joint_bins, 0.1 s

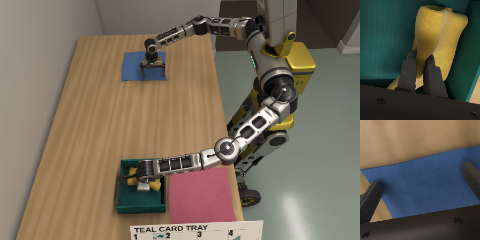R joints 73 38 -91 51 87 -73 -74, 558 -347 24, 0 0 -100, 100 -4 0, 110. L joints 72 37 -70 36 90 -75 -9, 608 366 80, 17 -25 -95, -8 -97 24, 11. Torso joints 434. Base. Camera 484 865 1128, -4 -61 -79, -100 7 0

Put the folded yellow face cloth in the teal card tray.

128 128 128 128 128 128 128 255 127 129 129 127 128 130 126 13 128 128 128 128
